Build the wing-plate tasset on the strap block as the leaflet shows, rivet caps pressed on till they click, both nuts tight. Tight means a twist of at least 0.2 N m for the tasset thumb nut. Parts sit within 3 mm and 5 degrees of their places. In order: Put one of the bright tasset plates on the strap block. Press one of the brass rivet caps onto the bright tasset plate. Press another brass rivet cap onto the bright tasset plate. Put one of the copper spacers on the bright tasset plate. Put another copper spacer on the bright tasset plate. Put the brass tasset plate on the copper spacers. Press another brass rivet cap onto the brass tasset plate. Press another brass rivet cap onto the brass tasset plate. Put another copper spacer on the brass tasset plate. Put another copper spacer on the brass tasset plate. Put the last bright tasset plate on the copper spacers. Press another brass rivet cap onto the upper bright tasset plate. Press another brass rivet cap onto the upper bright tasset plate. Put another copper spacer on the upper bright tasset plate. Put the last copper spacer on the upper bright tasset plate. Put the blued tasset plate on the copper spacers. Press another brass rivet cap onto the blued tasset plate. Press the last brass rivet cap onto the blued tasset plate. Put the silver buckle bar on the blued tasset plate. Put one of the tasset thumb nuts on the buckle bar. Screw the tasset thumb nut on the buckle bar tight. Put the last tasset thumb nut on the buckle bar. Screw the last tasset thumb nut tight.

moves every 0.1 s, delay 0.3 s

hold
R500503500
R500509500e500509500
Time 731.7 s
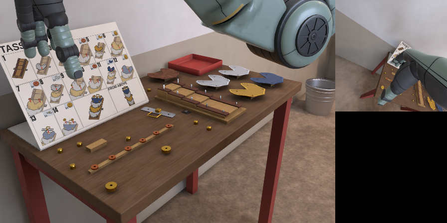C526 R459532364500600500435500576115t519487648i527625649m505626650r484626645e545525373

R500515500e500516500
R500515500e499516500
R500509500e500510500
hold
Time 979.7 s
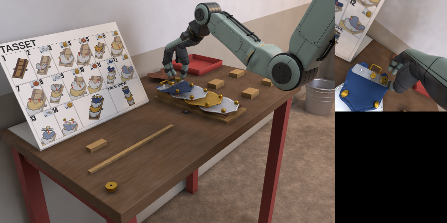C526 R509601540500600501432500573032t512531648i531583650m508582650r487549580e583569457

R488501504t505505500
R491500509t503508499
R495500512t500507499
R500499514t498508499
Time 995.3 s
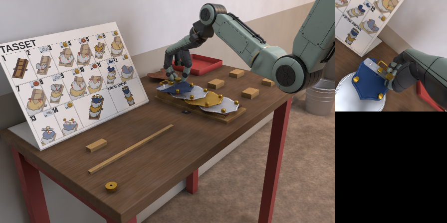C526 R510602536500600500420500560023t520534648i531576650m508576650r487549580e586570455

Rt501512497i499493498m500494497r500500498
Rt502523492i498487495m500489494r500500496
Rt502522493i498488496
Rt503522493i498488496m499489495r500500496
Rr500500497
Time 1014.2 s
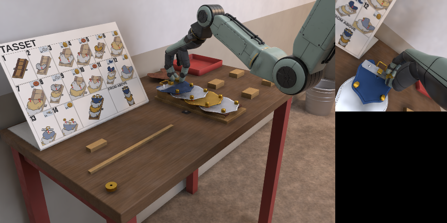C526 R510602535500600500433500574015t518538648i532570649m509574650r487551568e585571453

R501500500500519500500t508528490i498488496m498482493
R501500500500518499500t509530489i497487495m499482492
R501499500500518499500
R501500501500519500500t511529489
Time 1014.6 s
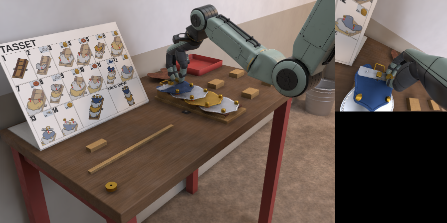C526 R509602535499600500456499590014t515538648i531569649m508573650r487551567e584571451

R501500500500519500500
R502500500499514499500
R502500500499507499500t516529489m498481491
hold
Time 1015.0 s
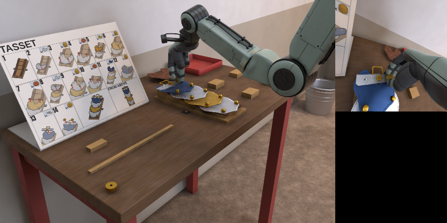C526 R509602536499600501478499598013t512539647i531568649m509573650r487551567e581570451

Rt518529489
hold
Rt510515496i498494498m499490496
Rt499500500i500499500m500499500
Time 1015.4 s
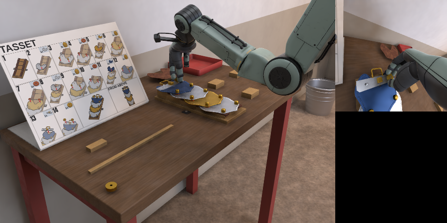C526 R509602535500600500490500600013t510540647i531568649m508574650r487551567e578570452

Rt500499500i500501500m501500500
Rm501500500
R503500500500501500500t501499500i499501500m500500499
Ri499501500m499501500
Rt501496500i499504499m499505499r500500501
Rt506491501i500510499m500508500r500498506
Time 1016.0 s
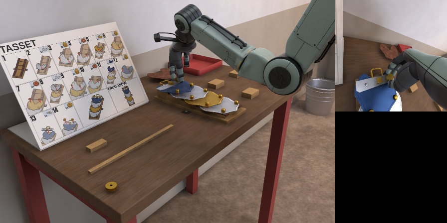C526 R509602536500600500491500600017t510538647i532570649m509576651r487551567e578570452

Rt507493501i499512500m500505500r500497509
Rt506496501i500509501r500497508
Rt504500501i500502501r500499506
Rr500500504
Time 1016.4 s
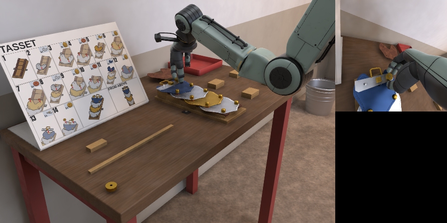C526 R510602536500600500492500600030t514531648i531578649m508582650r487550571e579570451

hold
Rt501500500
Rr500500501
hold
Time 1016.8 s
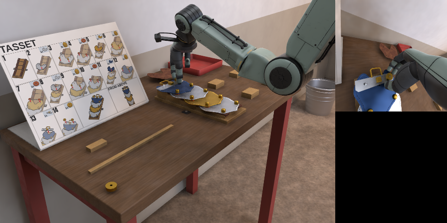C526 R510602535500600500491500600034t519530649i531583650m508583650r487548579e579570451

hold
R500494500
R499487497500499500500
R495482484500497500500
R491483469500496500500
R488491458500494500500
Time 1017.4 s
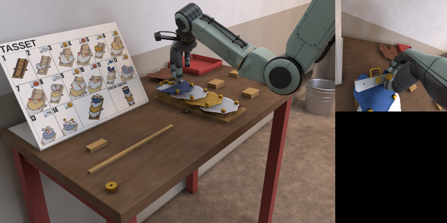C526 R510600535500600500491500600034t519530649i531583650m508583650r487548580e578570452

R486499452499493500500
R486504450499493499500
R486504450499493499500
R485504450499492500500
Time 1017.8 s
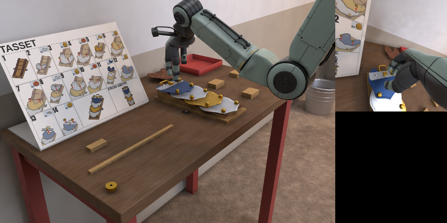C526 R505594521500600501484499599034t519530649i531583650m508583650r487548580e579571447

R485505450499491500500
R486505450499491500500
R486505450499491500500
R485504450499491500500
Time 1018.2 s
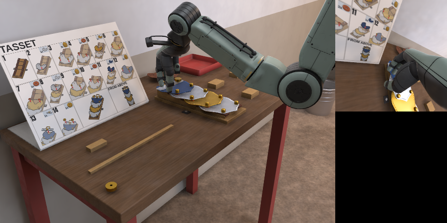C526 R498596496500600501471500596034t519530649i531583650m508583650r487548580e583573437

R485505450499491500500
R486505450499491500500
R486504450499491500500
R485504450499491500500
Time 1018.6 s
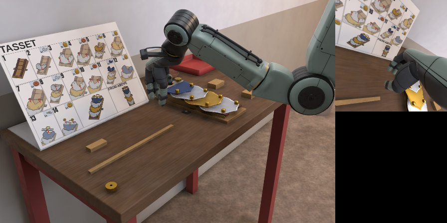C526 R492598477500600501460499592034t519530649i531583650m508583650r487548580e585574433

R485505450499491500500
R485505450499491501500
R485504450499491501500
R486504450499491500500
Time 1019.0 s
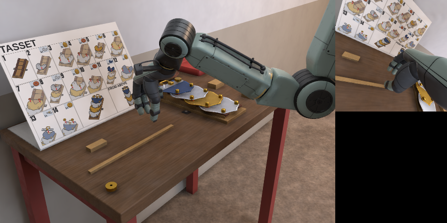C526 R485600452501600501446499584034t519530649i531583650m508583650r487548580e585574427

R486504450499492500500
R485504450499492500500
R485504451499492500500
R486504452499493500500
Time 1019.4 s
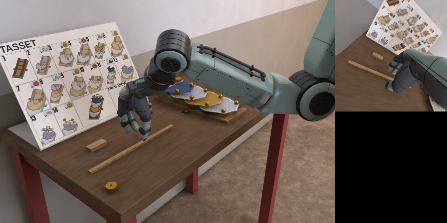C526 R479602429500600501436499577034t519530649i531583650m508583650r487548580e581573423

R487504453499493500500
R488503460499494500500
R491502469499496500500
R494501479
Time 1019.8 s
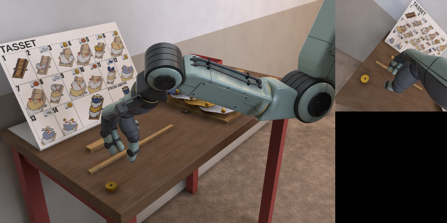C526 R473604408500600501428500569034t519530649i531583650m508583650r487548580e575571416

R496501488499498501500
R499500495
R500500499
R500500500
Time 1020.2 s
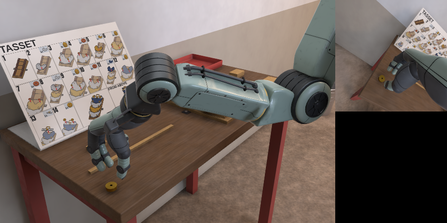C526 R470605398500600501425500566034t519530649i531583650m508583650r487548580e572570413

hold
R500501500
R499505499
R498510497
R497516497
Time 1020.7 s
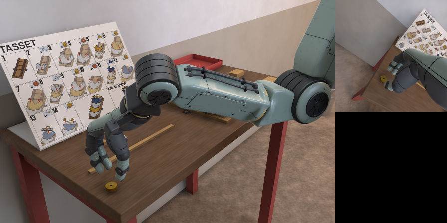C526 R469605397500600500424500565034t519530649i531583650m508583650r487548580e572570413

R498518498
R500515499
R500509500
R500504500
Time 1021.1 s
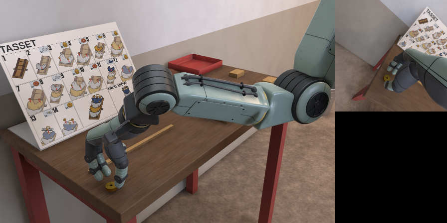C526 R468610396500600500424500565034t519530649i531583650m508583650r487548580e572569413

hold
Rt500502500i500498500m500498500
Rt500505500i500495500m500495500
Ri500495500m500495500
Rt500506500i500495500m500495500
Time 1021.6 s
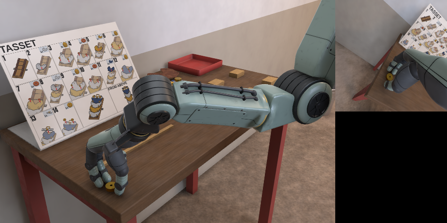C526 R468614396500600500424500565034t519530649i531583650m508583650r487548580e572570413

Rt500505500i500495500m500495500
Rt500505500i500495500m500495500
Rt500506500i500494500m500494500
Rt500502500i500494500m500499500
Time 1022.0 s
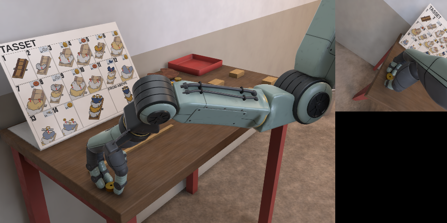C526 R468614396500600500424500565023t519534649i531577650m508576650r487548580e572570413

Rt500506498i499499499m500498498
Rt501510497i499498499m500497498r500501497
Rt501514496i499497498m500495498r500500496
Rt501512497i499495498
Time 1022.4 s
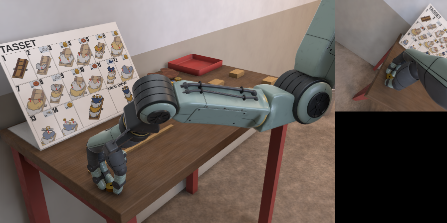C526 R468613396500600500424500565018t519535650i531572651m508573651r487548580e572570413

Rm500494498r500500497
Rr500500497
Rr500500497
Rr500501497
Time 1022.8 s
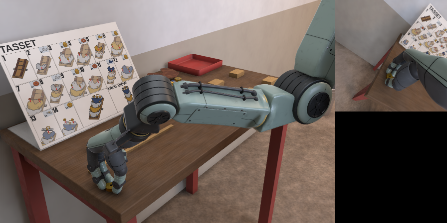C526 R468614396500600500424500565016t520538649i531573650m508573650r487548576e572570413

Rr500501497
R500499501
R500493502r500501497
R501487507
